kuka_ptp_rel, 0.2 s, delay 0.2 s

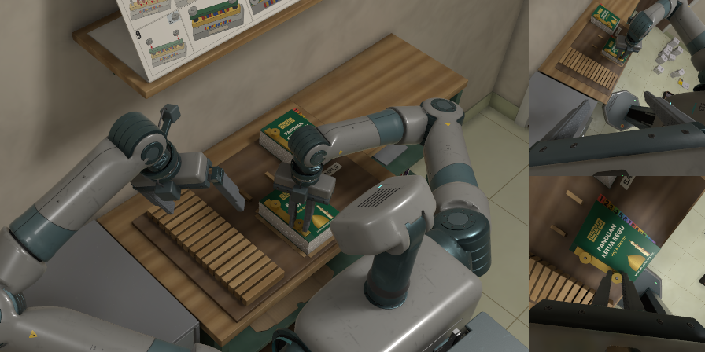R joints 70 49 -73 131 -99 100 140, 458 -223 83, 0 0 -100, -87 -49 0, 22. L joints 108 42 -65 121 126 -86 41, 416 86 419, -4 -45 -89, -74 -59 33, 128. Torso joints 731. Base. Camera -319 631 1512, 49 -46 -74, -65 -76 5

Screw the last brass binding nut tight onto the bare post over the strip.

R: PTP_REL {A1 -0.04, A2 0.00, A3 0.05, A4 0.02, A5 -0.01, A6 0.03, A7 0.52}
R: GRIP(0.3)
